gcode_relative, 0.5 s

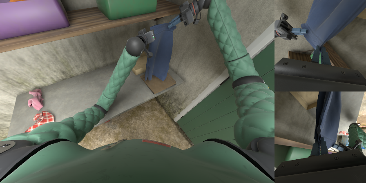R 819 -214 1327, 14 76 -63, -92 -13 -37, 4. L 746 -88 1312, 89 -45 -8, 36 80 -49, 7. Base. Head 0 55. Camera 138 -6 1571, 57 0 -82, 0 -100 0

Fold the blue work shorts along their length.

T1 G91 G1 X0.4 Y-0.1 Z0.4 A0.0 B0.0 C0.0 S1.8
T2 G91 G1 X0.0 Y-0.1 Z0.8 A0.0 B0.0 C0.0 S4.4
